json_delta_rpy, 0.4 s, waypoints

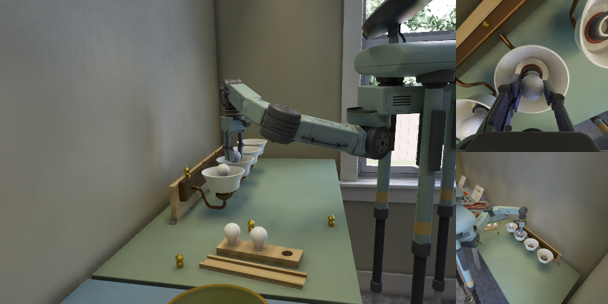R 656 -164 166, 0 0 -100, -78 -63 0, 40. Base. Camera 678 1121 454, 0 -98 -21, -100 1 -5

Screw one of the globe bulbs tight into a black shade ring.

{"arm": {"position": {"x": 0.7, "y": 1.1, "z": -0.9}, "rotation": {"roll": 0.1, "pitch": -0.5, "yaw": -7.5}, "grip": 0.31}}
